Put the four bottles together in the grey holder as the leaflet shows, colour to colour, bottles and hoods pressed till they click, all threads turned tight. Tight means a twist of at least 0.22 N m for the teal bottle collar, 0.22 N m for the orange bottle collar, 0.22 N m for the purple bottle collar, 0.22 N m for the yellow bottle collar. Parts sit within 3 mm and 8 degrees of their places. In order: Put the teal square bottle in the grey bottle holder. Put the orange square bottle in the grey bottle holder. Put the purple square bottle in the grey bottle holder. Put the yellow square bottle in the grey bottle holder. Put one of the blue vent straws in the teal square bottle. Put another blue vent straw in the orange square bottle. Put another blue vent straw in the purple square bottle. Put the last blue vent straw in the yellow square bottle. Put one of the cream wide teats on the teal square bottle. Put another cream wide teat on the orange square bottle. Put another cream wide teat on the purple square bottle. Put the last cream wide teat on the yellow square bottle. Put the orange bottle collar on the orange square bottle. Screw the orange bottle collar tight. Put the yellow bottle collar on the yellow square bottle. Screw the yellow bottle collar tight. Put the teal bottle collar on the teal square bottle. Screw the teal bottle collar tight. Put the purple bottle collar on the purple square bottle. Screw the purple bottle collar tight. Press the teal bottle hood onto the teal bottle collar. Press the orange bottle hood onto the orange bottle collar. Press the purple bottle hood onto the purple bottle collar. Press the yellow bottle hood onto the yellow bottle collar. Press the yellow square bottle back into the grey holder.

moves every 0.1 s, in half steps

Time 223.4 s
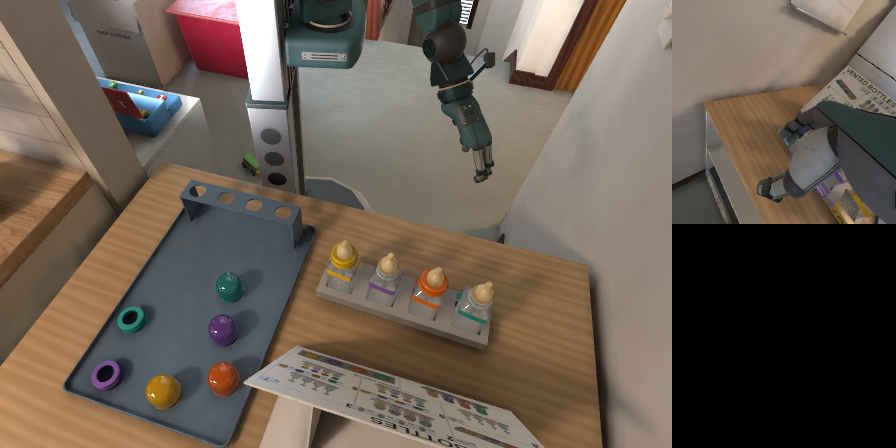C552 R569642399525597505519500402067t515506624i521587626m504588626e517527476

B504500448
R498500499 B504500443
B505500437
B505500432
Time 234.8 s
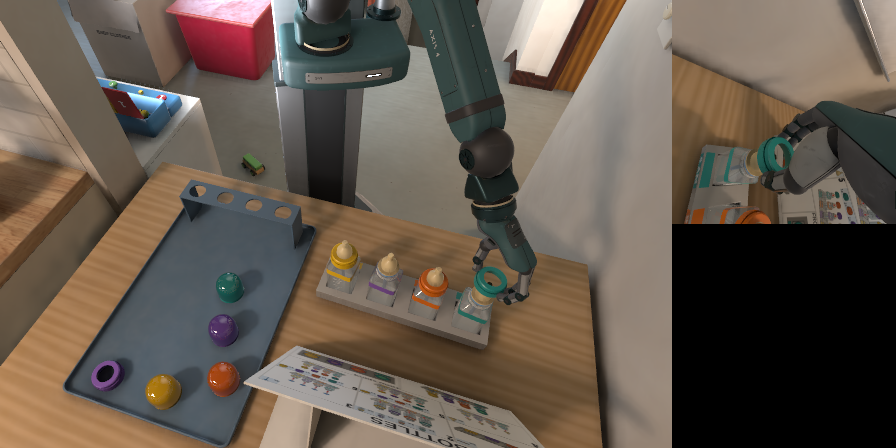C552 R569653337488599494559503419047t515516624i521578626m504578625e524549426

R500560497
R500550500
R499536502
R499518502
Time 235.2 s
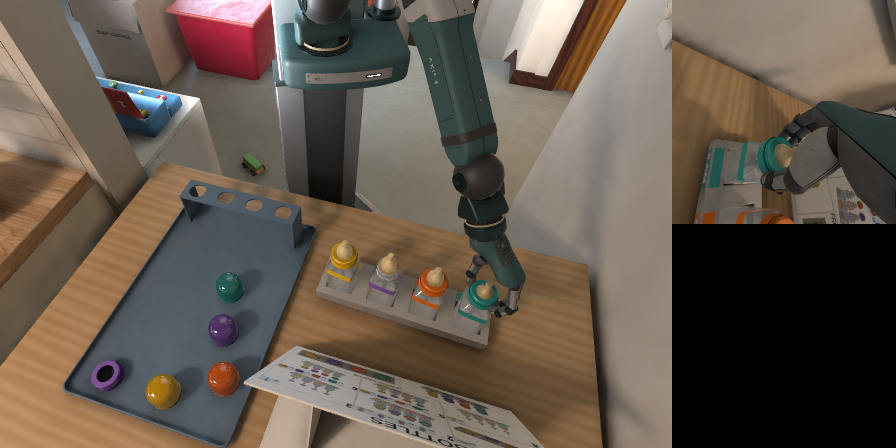C552 R569664337488599495558503419047t515516624i521578626m504578625e525555422

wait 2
Rt500508499i500494499m501498500
Rt500499500i500499500m500499500
Rt500498500i500502500m500502500
Rt500496500i500504500m500504500
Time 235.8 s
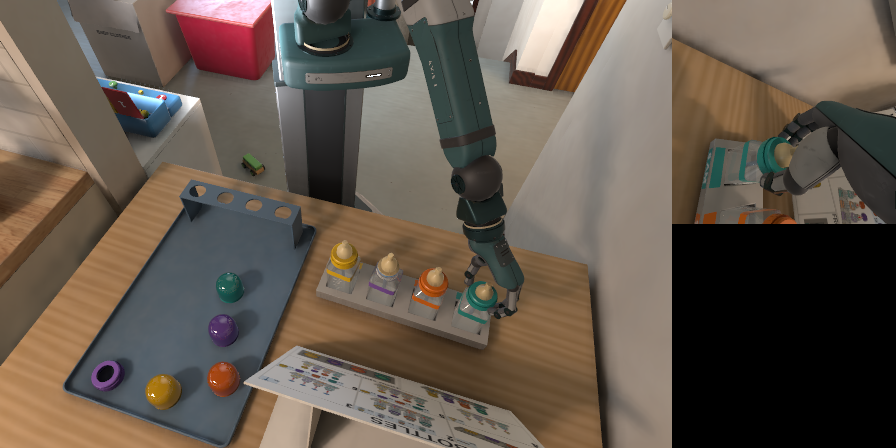C552 R569665337488599495558502419051t515514624i521580626m504579625e525555422

Rt500496500i500505500m500505500
hold
Ri500501500m500501500
hold
R502500501494490505500
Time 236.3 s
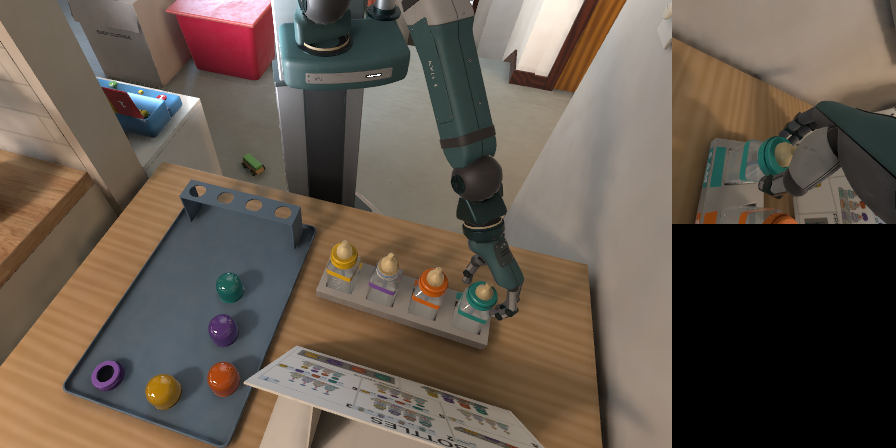C552 R569665337488599495558503419058t515510624i521584626m504583625e525555422

R502500504482472515500
R501502508467452523500
R502506511450434536500
R502506511445436537500t500503500i500499500m500499500
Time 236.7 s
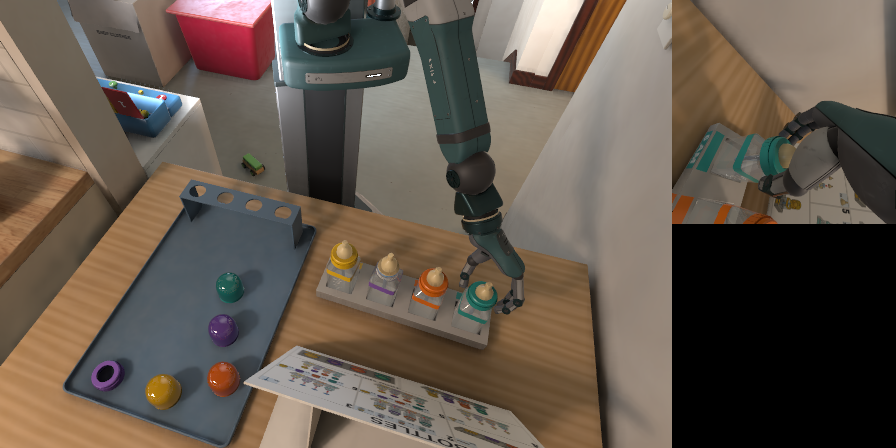C552 R569665338478591465583499444058t515510624i521584626m504583625e526553424

R500506510451452529500t500507500i500496500m500498500
Rt500505500i500495500m500495500
R500502497509508497500
R500498490538534480500t500502500i500499500m501500500
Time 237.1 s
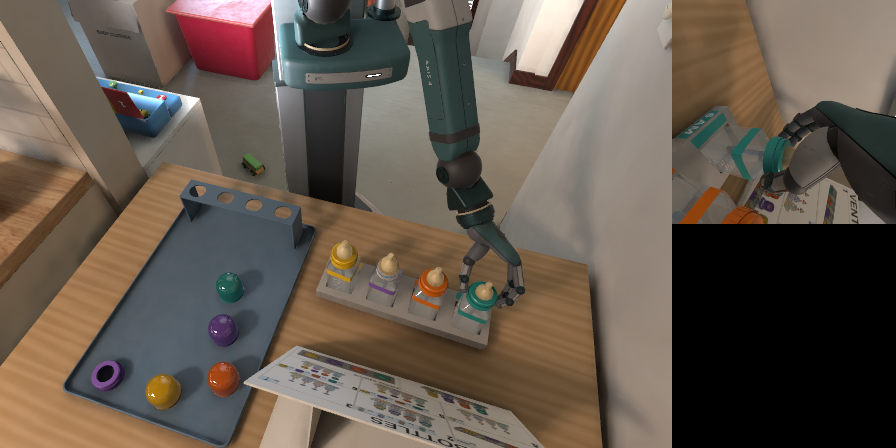C552 R569665338476581446591500460051t515514624i521580626m504579625e527553425

R496496488556558466500t501507500i500498500m500501500
R496496488555574456500t501510499i500495500m500499500
R495496489546582452500i499495499
R491496491535586446500t502511499i499492499m500495500
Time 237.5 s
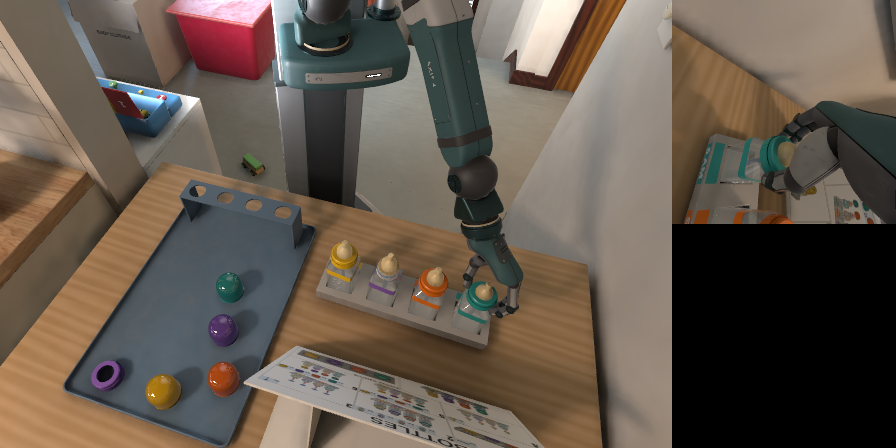C552 R569665337490599492558499419049t514516624i521580626m504580625e525555422

R489498495526586442500t502510499
R488500499517584437500t502509499m500497499
R487504501506580431500t502507499i500495499
R488504504500568434500t501504500i500497500m500499500
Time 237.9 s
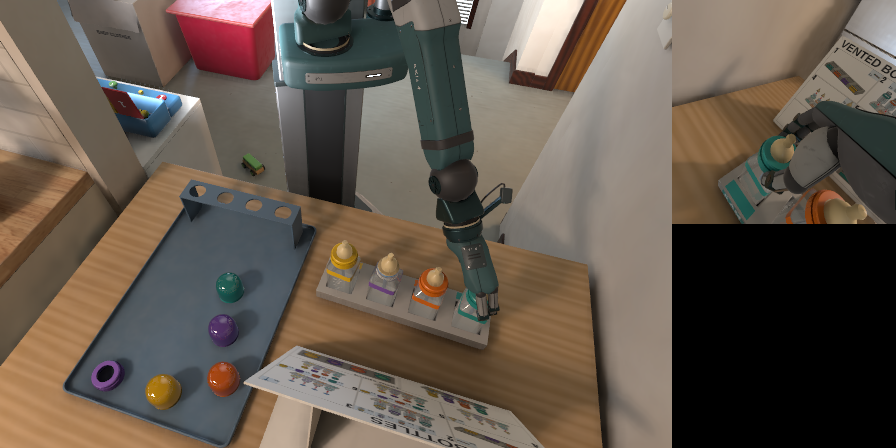C552 R568666337536593498498499400048t515516625i521579625m504578625e523553422

R489504505495550445500t500501500i500501500m500500501
R495502504t500498500i500502500m500502501
R501498498502492511500t500496500i500504500m500504500
R508494496505464542500i500504500m500504500
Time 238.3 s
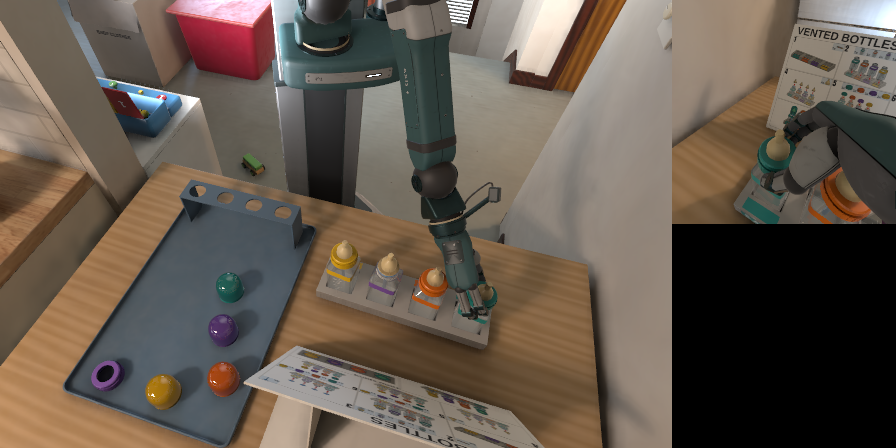C552 R568666337552585489480500402053t515514625i521582626m504581626e522553422

R511494495503440563500i500502500
R512496496496424568500t500498500
R512496501489416565500i500499500
R511498505478414560500t501499500
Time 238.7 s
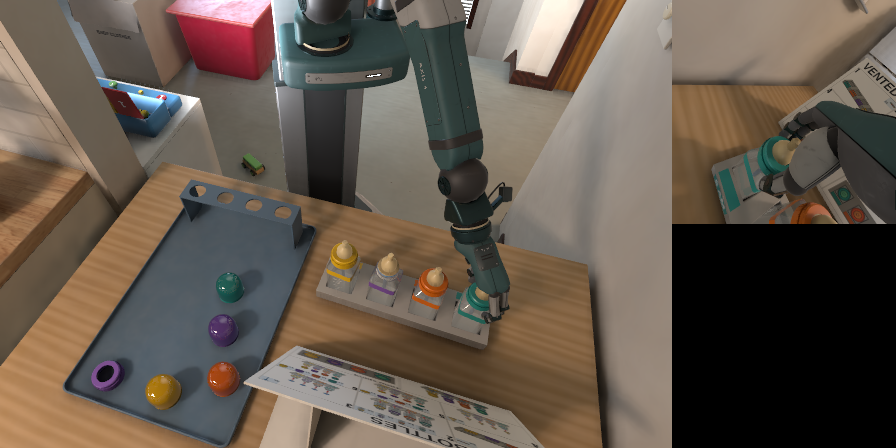C552 R569665337507600501534499406058t514511625i521584626m504584626e524554422

R510500507469414554500
R508502510457416551500
R504504512446422545500
R501506513446436538500t500502500i500499500m501499500
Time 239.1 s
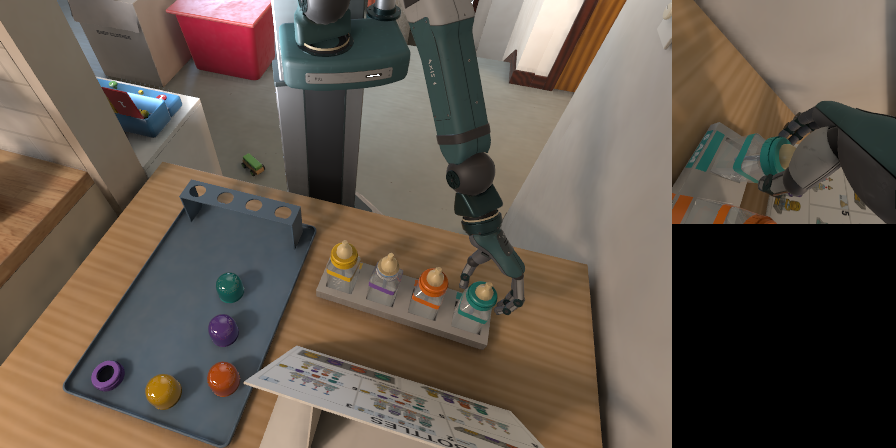C552 R569665338478591464583499444058t515511625i521583626m504584626e527553424

R500506510452454527500t500506499i500496499m501497499
Rt500504500i500495500m500495500
R500500497511508495500t500501500i500499500m500499500
R499496492539534479500t500504500i500498500m500499500
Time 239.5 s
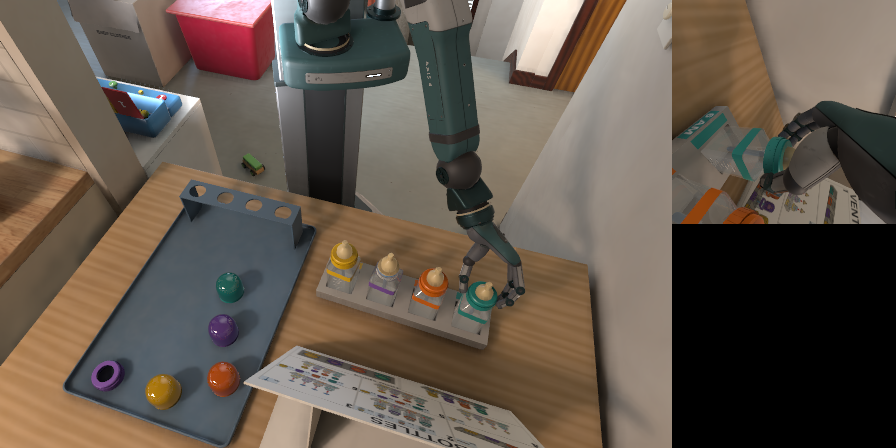C552 R569666338477581446591499459052t515513624i521580625m504580626e527553424

R496496488556558466500t500508499i500496499m500498499
R496496488555574456500t501511499i499493499m500496499
R494496488547582450500t501509499
R491496491537584448500t502510499i499492500m500496500
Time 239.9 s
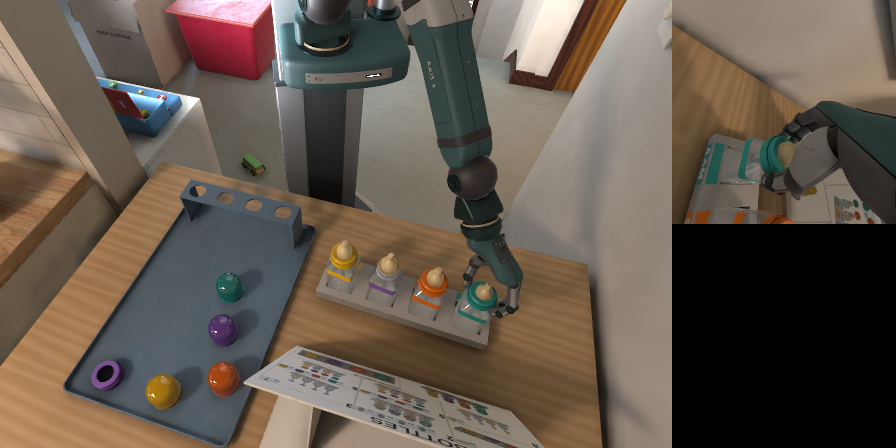C552 R569666337490599492558499419048t515516624i521579625m504579625e525555422

R489498495527586443500
R488502499516584438500
R486504502506580431500t501509499i500494499m500498500
R487504505500568434500t501505500i500497500m500499500
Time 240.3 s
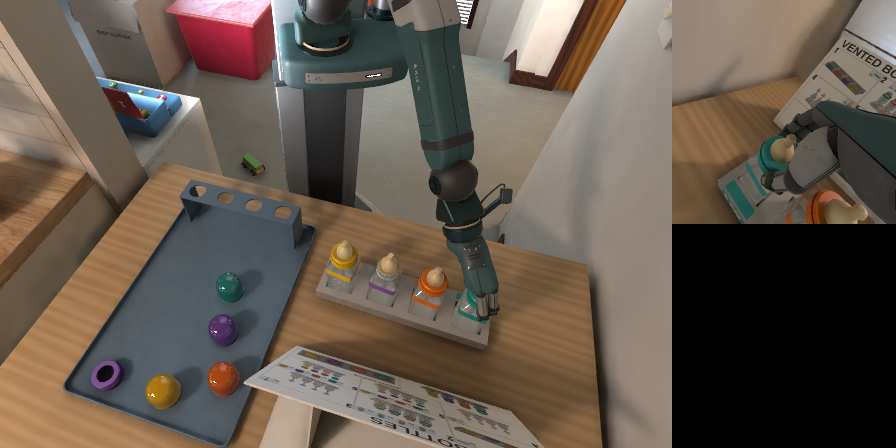C552 R568666337536593498498499400048t515516624i521579626m504578625e523554422

R489504505495550445500t499500500i499500500m501500500
R492502504494528464500t500498500i500502500m500502500
R496502502496512485500t500496500i500504500m500504500
hold
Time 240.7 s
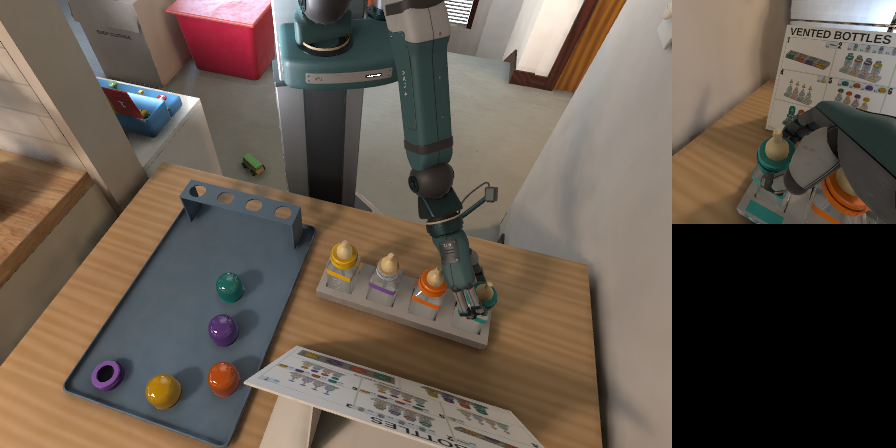C552 R568666337559579483473500404053t514514624i521582626m504581625e522554421

R500500500500500500500t500497500
hold
R503498500503492509500t501499500
R505494496506480526500
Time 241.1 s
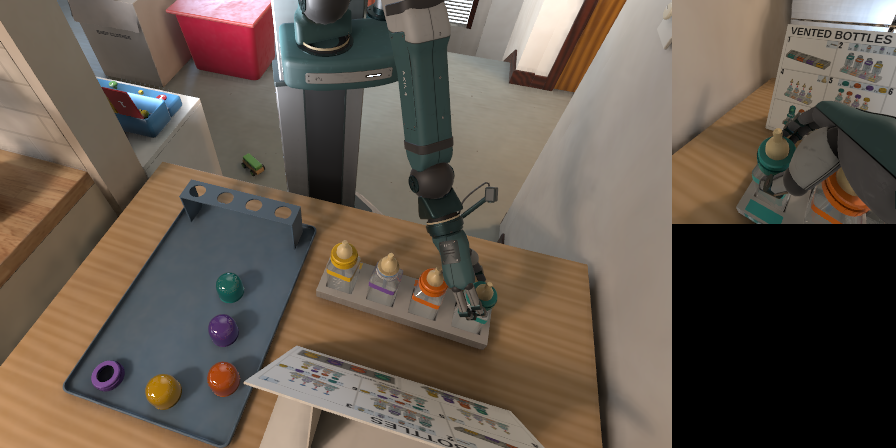C552 R568666337557581485475500403057t515511624i521584626m504583625e522554421

R508494496505460545500
R511494495503440563500
R512494496496424568500
R513496499489418565500
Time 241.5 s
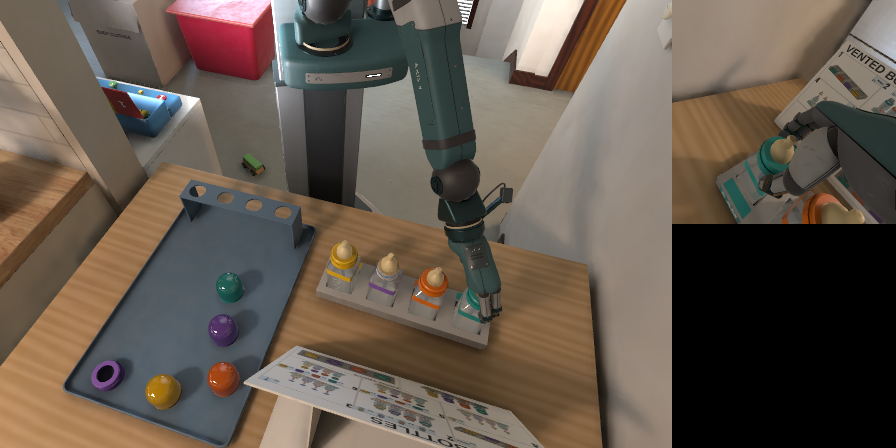C552 R569665337520598502517499402058t515511624i521584626m504583625e523554422

R511498505478414560500
R509500509468414556500
R508502510457416551500
R504506512446422545500
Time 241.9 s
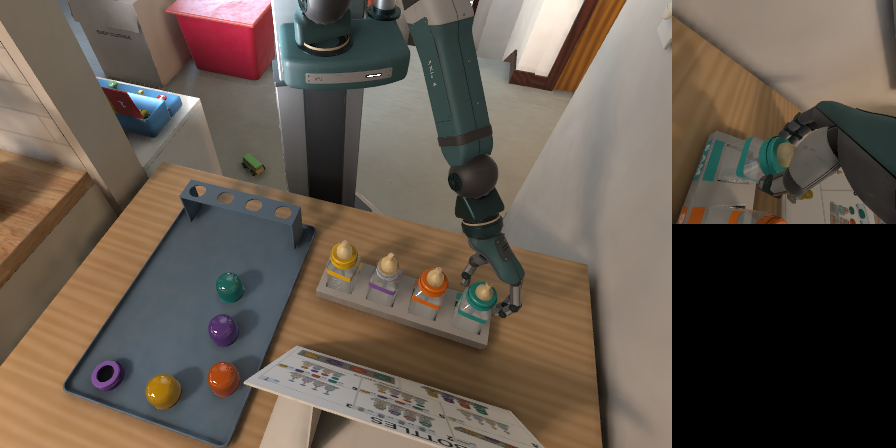C552 R569665337481596478574499433058t515511624i521584626m504583625e526554423

R501506513445434540500t500502500m500499500
R500504510452454527500t500506500i500497500m500498500
Rt500505500i500496500m500495500
R500502497511508495500i500496500
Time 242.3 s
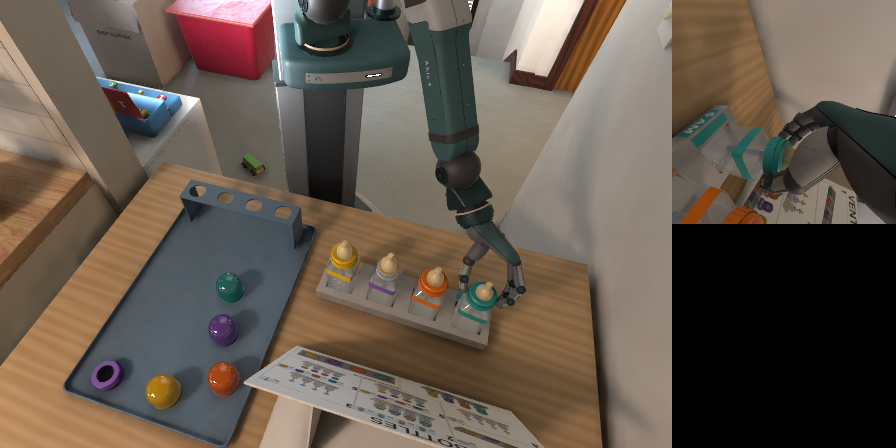C552 R569665338477578441593499463052t515514625i521581626m504581625e528553425

R500498490539534479500t500501500i500500499m501500500
R496496488556558466500t500505500i500498500m500501500
R496496488555574456500t501509499i499496500m500499500
R495496489547582450500t501510499i499494500m500497500
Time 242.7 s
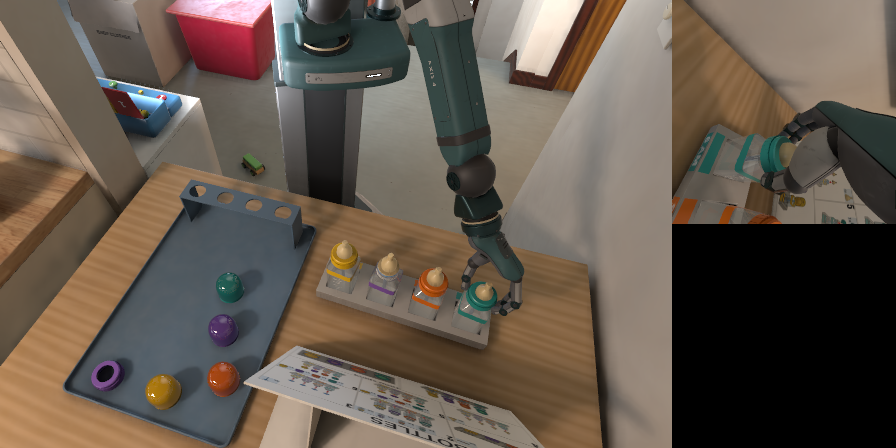C552 R569666337483597481571499429050t514516625i521580626m504580625e526554423

R493496493537584448500t502511498i500493499m500495499
R491498496527586443500i500492499
R488500499515584437500t502509499i500494499
R487502501505580430500t503508499i500495499m500498500
